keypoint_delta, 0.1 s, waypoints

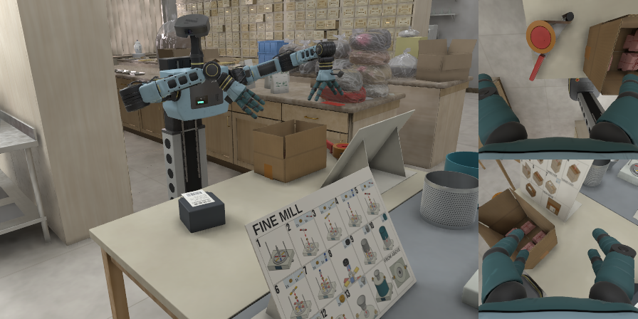R 62 287 1411, 76 64 -8, -11 0 -99, 100, tips 19 -58 131, 19 58 131, -19 58 131, -19 -58 131. L 389 317 1740, 4 100 -4, -77 0 -64, 112, tips 19 92 115, 19 -94 113, -19 -94 113, -19 94 113. Base. Camera 1396, -1 33 95, 100 3 0

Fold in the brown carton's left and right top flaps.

R500536500501499504500499495t500500500i500501500m500500500r500500500 L501536500503499503495500498t500502499i500500500m500500500r500500500 B500500500
